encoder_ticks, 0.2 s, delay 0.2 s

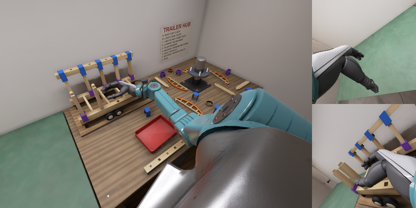R joints 25 26 16 63 107 -61 -1, 576 -345 152, 29 96 -2, 96 -29 3, 45, tips 15 17 124, 21 76 126, 5 77 126. L joints 51 75 -32 117 65 -78 35, 471 378 242, 0 0 -100, -100 0 0, 96, tips 15 12 123, 21 -106 124, 4 -106 125. Torso joints 363. Base. Head -54 44. Camera 98 -67 563, 42 -59 -69, -81 -58 0
2336,2340,2227,2766,3267,1355,2035,45,15,17,124,21,76,126,5,77,126,2628,2896,1679,3379,2792,1166,2451,96,15,12,123,21,-106,124,4,-106,125,363,0,0,2048,1429,2543

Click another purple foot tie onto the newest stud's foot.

2282,2429,2249,2782,3274,1250,1987,58,15,10,124,21,83,126,5,84,126,2627,2896,1679,3380,2792,1166,2451,96,15,12,123,21,-106,124,4,-106,125,363,0,0,2048,1430,2543
